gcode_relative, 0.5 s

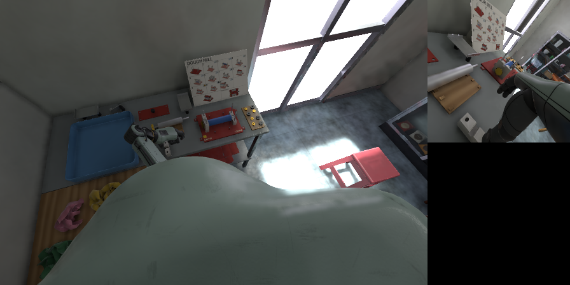R 584 60 907, 2 -1 -100, 21 -98 1, 100, tips 19 -3 149, 31 115 150, 8 116 150, -13 48 79. Base. Camera 89 -22 1751, 43 -15 -89, -34 -94 0

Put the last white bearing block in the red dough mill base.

G91 G1 X-14.5 Y40.0 Z-31.1 A-0.3 B0.4 C-12.6 S100.1
